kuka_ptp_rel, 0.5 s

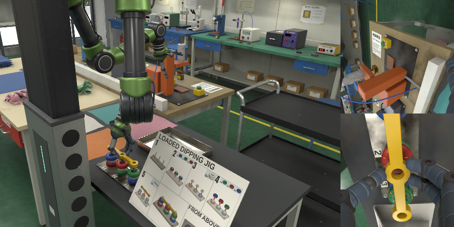R joints -55 -22 100 33 -102 55, 134 -42 110, -1 0 -100, 100 1 -1, 24, tips 0 -22 144, 12 19 146, -12 20 146. L joints -2 14 101 0 -107 3, 656 201 358, 74 0 -67, -67 -1 -74, 126, tips 0 75 145, 12 -74 147, -12 -74 147. Torso joints 842. Base. Camera -507 -1023 814, 63 67 -41, 73 -68 2

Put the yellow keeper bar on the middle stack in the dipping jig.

R: PTP_REL {A1 -0.03, A2 0.73, A3 -2.83, A4 -0.19, A5 1.79, A6 -1.12}
R: GRIP(8.9)
